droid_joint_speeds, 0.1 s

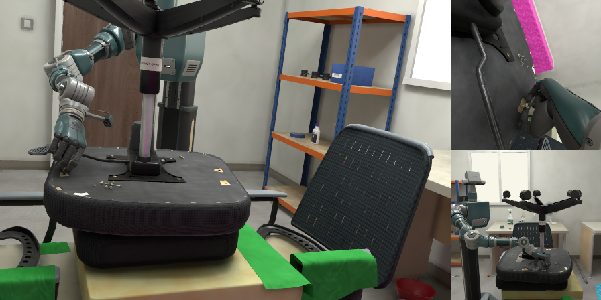R joints 63 4 -74 59 38 -44 -4, 700 135 821, 39 -16 -91, 53 84 7, 10, tips 17 29 106, 18 65 108, 7 44 74, -9 40 66, -21 39 59. Torso joints 672. Camera 1526 888 1144, -91 -37 -21, -40 91 11

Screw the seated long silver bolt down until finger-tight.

[0.01, -0.06, 0.25, -0.33, 0.73, -0.03, -0.33, 0.90, 0.000, 0.000, 0.000, 0.000, 0.000, 0.000, 0.000, 0.000, 0.000, 0.000, 0.000, 0.000, 0.000, 0.000, 0.000, 0.000]
